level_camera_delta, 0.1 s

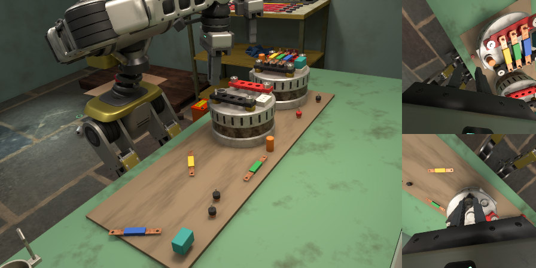R -1 318 795, -12 99 -3, -26 0 97, 19. L 130 307 1086, 0 100 -1, 22 0 -98, 29. Base. Camera 1338, -5 52 85, 99 10 0

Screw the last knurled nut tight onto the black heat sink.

R504508503500489500494 L500500500500500500501
